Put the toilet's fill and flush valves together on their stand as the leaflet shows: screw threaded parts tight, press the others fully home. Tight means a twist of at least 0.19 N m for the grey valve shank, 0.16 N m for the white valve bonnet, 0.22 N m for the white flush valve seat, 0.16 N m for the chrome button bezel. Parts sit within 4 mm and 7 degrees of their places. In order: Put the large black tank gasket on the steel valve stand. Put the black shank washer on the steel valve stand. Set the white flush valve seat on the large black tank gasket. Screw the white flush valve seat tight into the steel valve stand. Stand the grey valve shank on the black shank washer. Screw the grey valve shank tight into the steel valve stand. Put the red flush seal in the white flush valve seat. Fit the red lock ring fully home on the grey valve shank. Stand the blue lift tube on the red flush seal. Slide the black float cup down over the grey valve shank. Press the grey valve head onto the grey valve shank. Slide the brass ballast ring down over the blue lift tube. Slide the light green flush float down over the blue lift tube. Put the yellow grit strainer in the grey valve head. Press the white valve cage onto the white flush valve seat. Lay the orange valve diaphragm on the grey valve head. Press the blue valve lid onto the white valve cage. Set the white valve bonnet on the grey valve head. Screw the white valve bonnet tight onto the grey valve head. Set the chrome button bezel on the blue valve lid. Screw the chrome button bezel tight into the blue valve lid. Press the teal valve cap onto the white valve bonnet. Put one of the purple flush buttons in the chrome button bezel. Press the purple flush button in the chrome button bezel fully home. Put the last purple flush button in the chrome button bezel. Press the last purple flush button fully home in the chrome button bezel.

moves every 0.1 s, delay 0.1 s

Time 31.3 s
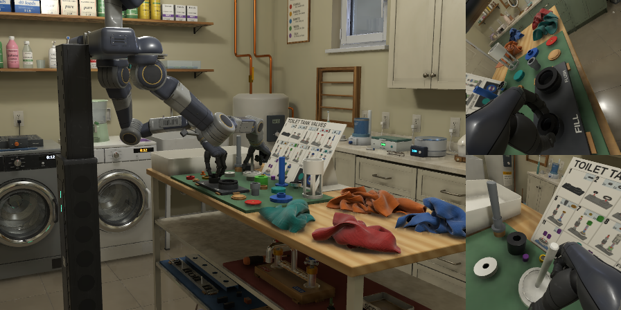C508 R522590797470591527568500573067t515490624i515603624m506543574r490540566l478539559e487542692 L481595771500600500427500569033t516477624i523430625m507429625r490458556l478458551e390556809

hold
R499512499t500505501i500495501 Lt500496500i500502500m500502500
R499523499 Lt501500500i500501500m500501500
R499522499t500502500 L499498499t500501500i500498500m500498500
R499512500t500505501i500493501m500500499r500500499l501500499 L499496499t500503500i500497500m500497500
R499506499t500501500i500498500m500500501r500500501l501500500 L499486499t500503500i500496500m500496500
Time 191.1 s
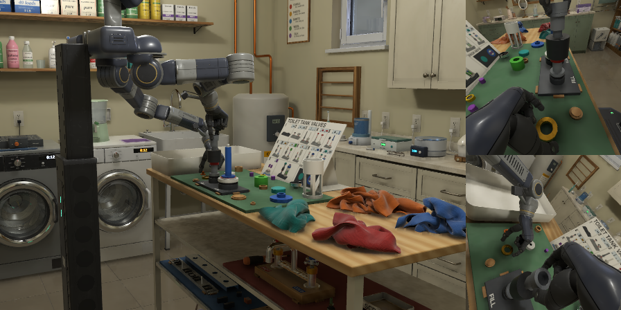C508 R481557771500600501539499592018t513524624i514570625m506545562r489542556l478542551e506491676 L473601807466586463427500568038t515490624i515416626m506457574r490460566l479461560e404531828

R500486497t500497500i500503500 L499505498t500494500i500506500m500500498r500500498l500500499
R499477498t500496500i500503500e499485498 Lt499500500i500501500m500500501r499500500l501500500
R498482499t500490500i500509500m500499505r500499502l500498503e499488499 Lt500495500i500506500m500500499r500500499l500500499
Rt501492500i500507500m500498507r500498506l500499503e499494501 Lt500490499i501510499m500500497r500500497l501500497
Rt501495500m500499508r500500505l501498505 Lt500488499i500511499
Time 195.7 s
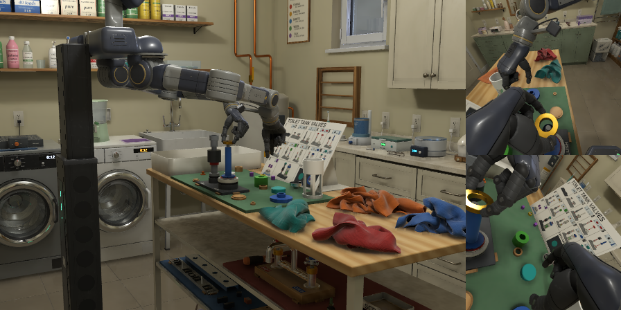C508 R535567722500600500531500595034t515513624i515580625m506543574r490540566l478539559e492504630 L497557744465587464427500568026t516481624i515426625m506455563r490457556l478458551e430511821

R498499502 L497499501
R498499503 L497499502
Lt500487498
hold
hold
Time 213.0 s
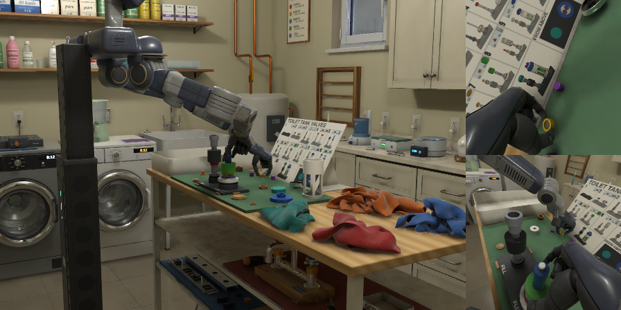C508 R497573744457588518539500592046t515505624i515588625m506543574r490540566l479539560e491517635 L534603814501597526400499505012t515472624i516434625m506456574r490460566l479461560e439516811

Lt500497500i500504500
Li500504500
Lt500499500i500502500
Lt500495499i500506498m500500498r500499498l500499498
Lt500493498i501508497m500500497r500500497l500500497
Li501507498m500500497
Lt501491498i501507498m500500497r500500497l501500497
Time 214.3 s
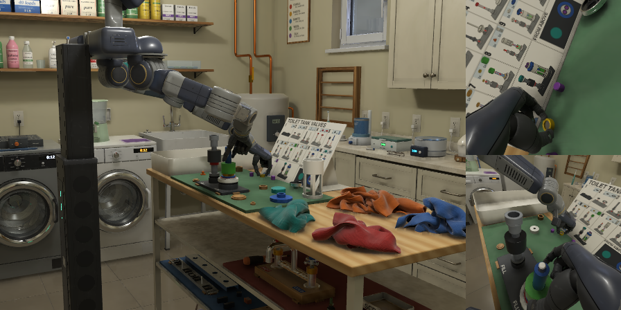C508 R497573744457588518539500592046t515505624i515588625m506543574r490540566l479539560e492517635 L534603814501597526400499505009t515471624i515437625m507456567r490460560l479460554e439516811

R522474492499500497500 L491462488t500495499m500500497r500499498l500499498e496465515
R533475488498500495500 L483456483t499498500i500502500m500499498r500499498e491464519
R539480486497500494500 L477459480500500500500t499504502i499496502m499500509r500500508l500501507e488466518
R526489491498500496500 L484474486t499501502i499497502
Lt500499502i500499502
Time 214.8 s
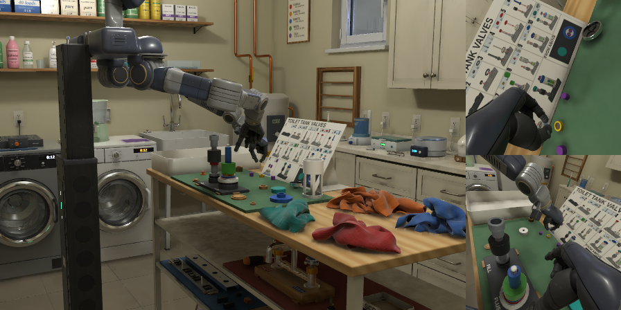C508 R511563738463592516539500592064t515493624i515600625m506543574r490540566l479539560e493510633 L528585807502597526400500505000t515463623i516443624m507456565r490459558l479460553e435499819

R499500500 Lt500496501i500503501m500500503
Lt500494500i500504500
Lt500494500i501506500
L498499500t500498500i501504500
R508493496499500499500 L501501504497498500500t500511499i499491499
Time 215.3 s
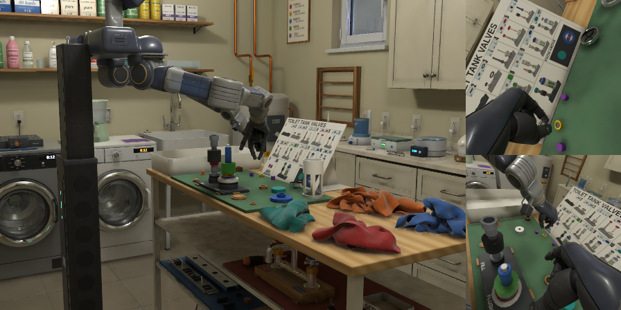C508 R514562738464592515539500592064t515493624i515600625m506543574r490540566l479539560e493509634 L527583805501597526400500505000t515460625i516445626m506457574r490459566l479461559e434498820

R522485492499500497500 L506504511494496500500t500520499i499481499
R534484489498500494500 L509507514491494500500t500520499i499480499
R541488487497500493500 L509510514489493500500i499487500
R544491485496500492500e507490509 L508511513489492499500t500506500
R544494485496500491500e507491510 L507513512489492498500
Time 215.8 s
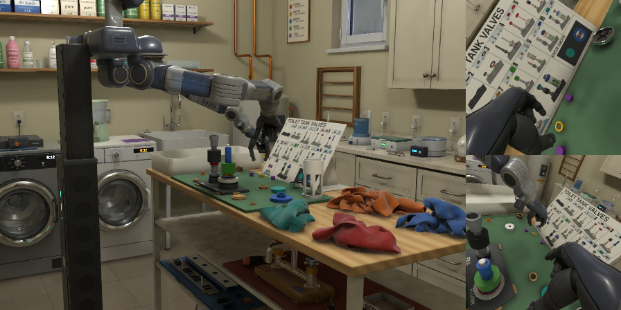C508 R528556733471595512539500592064t515493624i515600625m506543574r490540566l479539560e495506635 L531586810499599513400499497023t515479624i516427625m506457574r490459566l479461559e434504820

R544496485496500490500e507492511 L504516509491494499500
R545498485496500490500e507495513 L500519506495497499500
R545500485496500490500e508498516 L499514502498499499500
R545503485496500490500e508501518
R544506485496500491500e508501520
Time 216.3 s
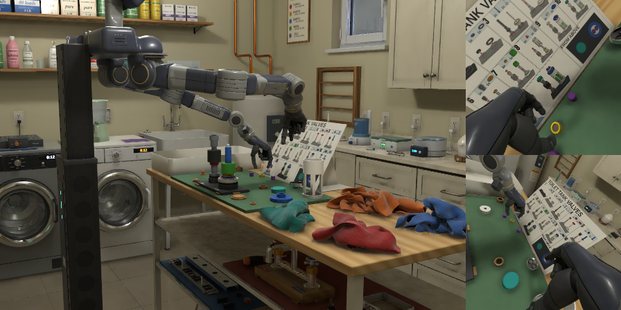C508 R554555724487599505539500592064t515493624i515600625m506543574r490540566l479539560e498503641 L533595814500600500401500488026t515481624i515426625m506457574r490459566l479461559e434514817

R542510485497500492500 L498499500
R532516489498500494500
R517522494499500496500
R505518498
hold
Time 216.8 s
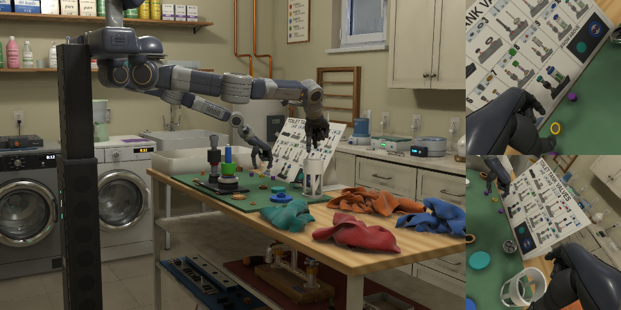C508 R574563718499600500539500592064t515493624i515600625m506543574r490540566l479539560e502506650 L533595814500600500401500488026t515481624i515426625m506457574r490459566l479461559e434514817

R498500500
hold
Lt500498500i500502500
L497508499t500497500
L496520498t501493499i501507499m500500498r500500499l500500499
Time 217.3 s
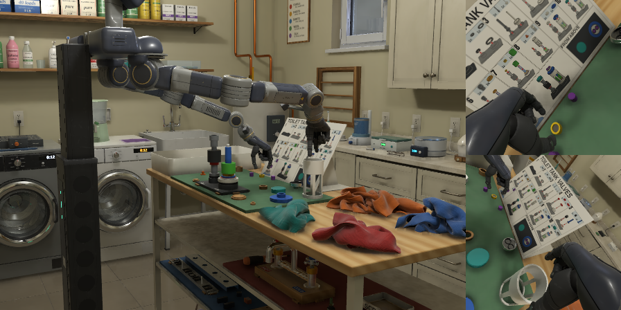C508 R574565717500600500539500592064t515493624i515600625m506543574r490540566l479539560e501508650 L533595814500600500401500488025t515481624i515426625m506457574r490459566l479461559e434514817

L496522498t500496500i500504500m500500501r500501500l501500500
L497515500i500503500m500499500
L498507500t499502500i499499500m500500501r500500501l500500501
Lt500499500i500502500
Lt500494499i500507499m500500498r500499498l500500499
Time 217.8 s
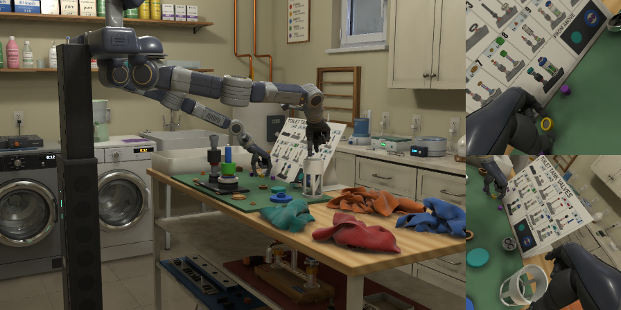C508 R574565717500600500539500592064t515493624i515600625m506543574r490540566l479539560e501508650 L533604814500600500401500488018t515476624i515430625m506456574r490460566l479461559e435520813

Lt501491499i501509499m500500497r500500497l501500497
Lt500501500i500498500m500500499r499500500l501500499
Lm500500502r500500502l500500501
Lt499505501i499494501
L498498500i499498501r500500501
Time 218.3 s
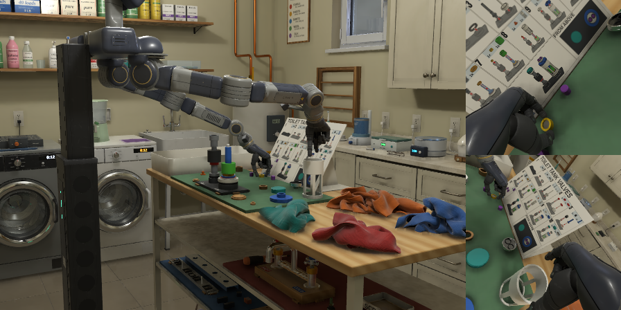C508 R574565717500600500539500592064t515493624i515600625m506543574r490540566l479539560e501508650 L533604814500600500401500488015t515474624i516432625m506457573r490460565l479461558e435520813

Lt500501500
Lt500499500i500501500
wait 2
Lt500495500i500507500
hold
Lt500495500i500507500
Lt500496500i501508499
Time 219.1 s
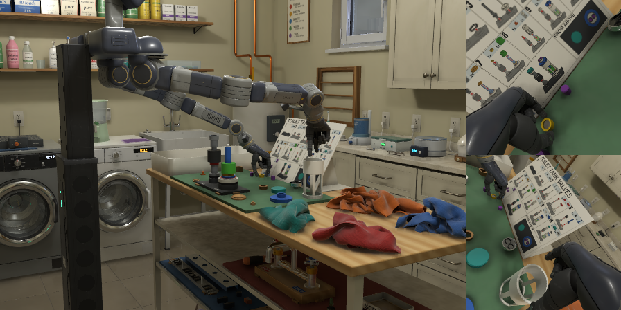C508 R574565717500600500539500592064t515493624i515600625m506543574r490540566l479539560e501508650 L533604814500600500401500488012t515473624i515435626m506457574r490460566l479461559e435520813

Li501506498
Lt501492498i502509497m500500497r500500497l500499498
Lt501490497i501508497l501500497
Lt501488497i501509498m500500497r500500497l501499497
Lt501489497m500500497r500500497l501499498
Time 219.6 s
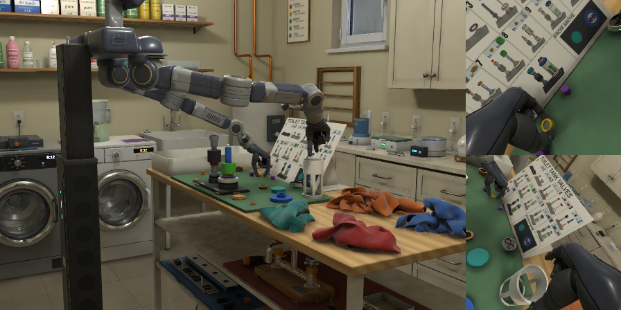C508 R574565717500600500539500592064t515493624i515600625m506543574r490540566l479539560e501508650 L533604814500600500401500488010t515472625i516438625m506456572r490460564l479461558e435520813

Lt501490498m500500497r500500497l501500498
Li501510497m500500497l500500498
L497493499m500500497r500500497l500500498
L496478497e499482509
L493463495m500500497r500499497l500499498e495470517
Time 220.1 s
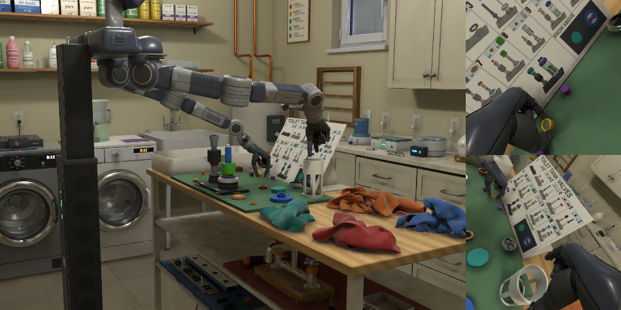C508 R574565717500600500539500592064t515493624i515600625m506543574r490540566l479539560e501508650 L532603813500600500401500488010t515472625i515438626m506456568r490460560l479460554e435519814

L486456489e490464521
L478456483t502490497m500500497l500499498e487461521
L474458480m500499498r500499498e486464518
L471461477e485467515
L470463475e484470512
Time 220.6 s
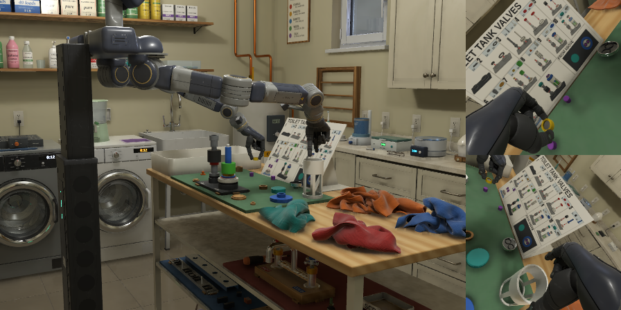C508 R574565717500600500539500592064t515493624i515600625m506543574r490540566l479539560e501508650 L525582807501600500401501488010t515472624i515438626m507456564r490459557l478459552e428499825

L469465474m500500499r499498499e485471509
L468467473e487474506
L467468472e486475505
L466469472e487476503
L466471471e489477501
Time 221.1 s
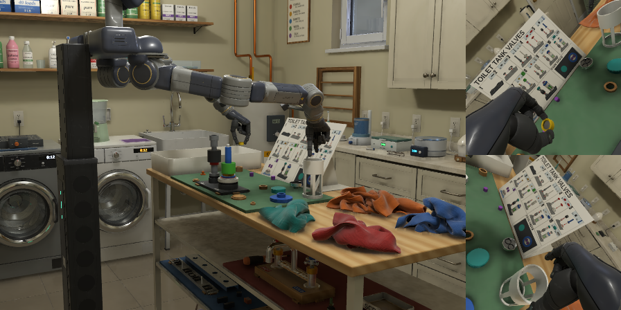C508 R574565717500600500539500592064t515493624i515600625m506543574r490540566l479539560e501508650 L508563793501600500401501488010t515472624i515438626m507455562r490457556l478459551e419483830

L465473470e489478500
L464475469
L464478469e493494501
L466484471e496503503
L474497478
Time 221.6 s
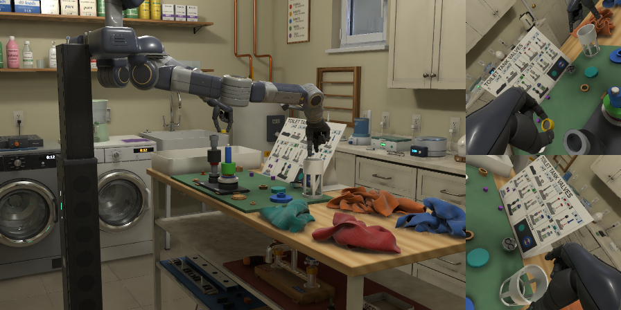C508 R574565717500600501539500592064t515493624i515600625m506543574r490540566l479539560e501508651 L489549778501600500401501488010t515472624i515438626m507455562r490457556l478459551e413473831

L484507486
L493507493
hold
hold
L498499500
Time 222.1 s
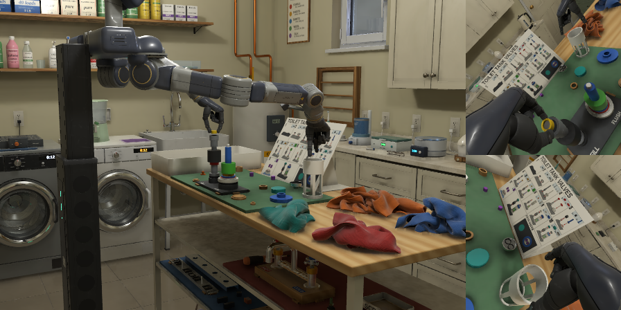C508 R574565717500600500539500592064t515493624i515600625m506543574r490540566l479539560e501508651 L482550771500600500401500488010t515472624i515438626m507455562r490457556l478459551e414475831

L498500500
L498502499
L499503499
L499504500
L499505500
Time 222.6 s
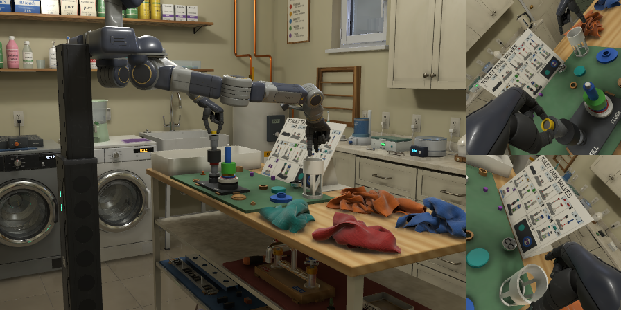C508 R574565717500600500539500592064t515493624i515600625m506543574r490540566l479539560e501508651 L482551771500600500401500488010t515472624i515438626m507455562r490457556l478459551e414476831

L499504500
hold
hold
hold
L499500500
hold
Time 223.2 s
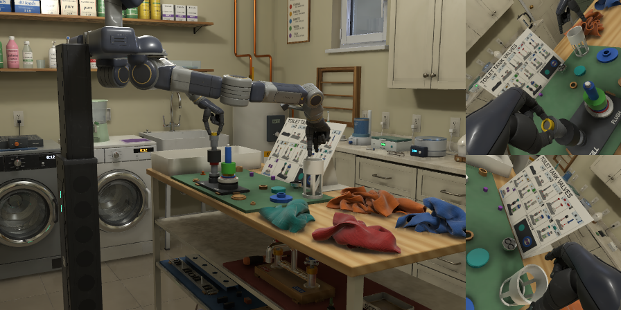C508 R574565717500600500539500592064t515493624i515600625m506543574r490540566l479539560e501508651 L482552771500600500401500488010t515472624i515438626m507455562r490457556l478459551e415477832

hold
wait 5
R499514500t500503500i500499500 Lt501492498i501507498
R499527500t500504500i500497500 L498501500t500497499i500503499
R498525500t500504500i500497500 L498500500t500501500i500499500
R498514500t500501500i500499500 L498497500t500502500i500498500
